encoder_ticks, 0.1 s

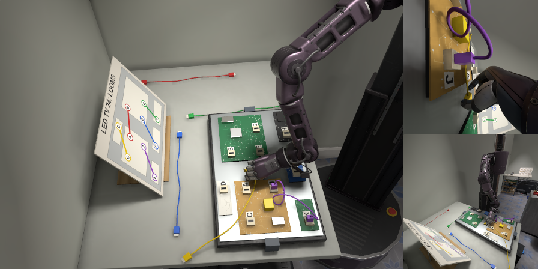R joints 63 31 -137 79 20 -80 111, 443 -328 55, -8 -63 -77, 94 -31 16, 14, tips 13 21 105, 13 58 106, 6 36 62, -9 34 56, -18 33 50. Torso joints 871. Base. Camera 1019 -71 1040, -50 -38 -78, -55 83 -6
2766,2399,491,2951,2278,1142,3311,14,13,21,105,13,58,106,6,36,62,-9,34,56,-18,33,50,871,0,0,2048

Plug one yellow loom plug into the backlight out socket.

2767,2401,491,2955,2277,1141,3312,12,13,24,105,13,55,106,6,37,63,-9,34,55,-18,33,50,871,0,0,2048
